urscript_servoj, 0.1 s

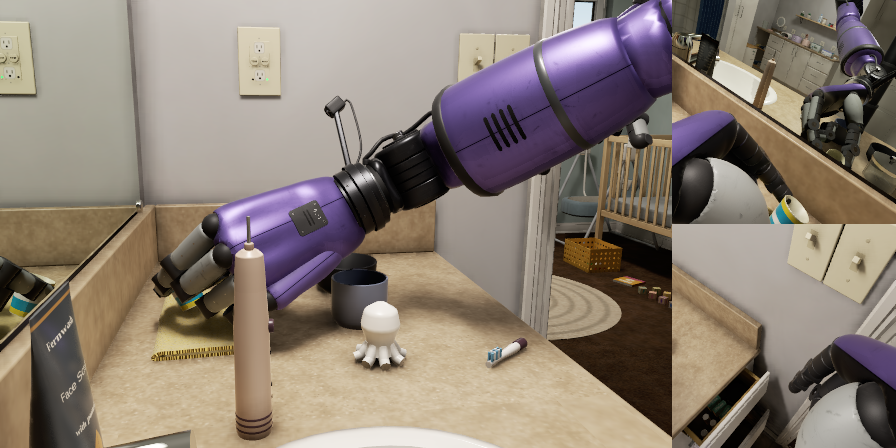R joints -28 1 -37 143 139 104 -79, 339 -180 215, 24 36 -90, 24 -92 -30, 122, tips 26 -19 216, 27 183 217, 11 76 130, -17 70 116, -37 68 104. L joints 44 -7 -76 34 -32 -44 170, 980 -58 61, 64 -51 -57, -63 -78 0, 16, tips 26 -52 218, 27 -113 220, 12 -76 125, -17 -71 111, -37 -69 100. Torso joints 806. Camera 894 695 290, -15 -97 -21, -99 15 0
servoj([-0.4908, 0.0239, -0.6446, 2.4985, 2.4204, 1.8230, -1.3815]) # right
rq_move(70) # right
set_thumb([0.026, -0.019, 0.216]) # right
set_index([0.027, 0.183, 0.217]) # right
set_middle([0.011, 0.076, 0.130]) # right
set_ring([-0.017, 0.070, 0.116]) # right
set_little([-0.037, 0.068, 0.104]) # right
servoj([0.7725, -0.1250, -1.3342, 0.5917, -0.5557, -0.7713, 2.9651]) # left
rq_move(230) # left
set_thumb([0.026, -0.052, 0.218]) # left
set_index([0.027, -0.113, 0.220]) # left
set_middle([0.012, -0.076, 0.125]) # left
set_ring([-0.017, -0.071, 0.111]) # left
set_little([-0.037, -0.069, 0.100]) # left
set_torso([0.806])

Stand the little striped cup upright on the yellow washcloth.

servoj([-0.4905, 0.0236, -0.6445, 2.4997, 2.4214, 1.8239, -1.3827]) # right
set_thumb([0.026, -0.018, 0.216]) # right
set_index([0.027, 0.182, 0.217]) # right
set_little([-0.036, 0.068, 0.105]) # right
servoj([0.7354, -0.1438, -1.2173, 0.5703, -0.6528, -0.7474, 2.9308]) # left
rq_move(235) # left
set_thumb([0.026, -0.055, 0.218]) # left
set_index([0.026, -0.111, 0.219]) # left
set_middle([0.011, -0.076, 0.125]) # left
set_little([-0.037, -0.069, 0.101]) # left
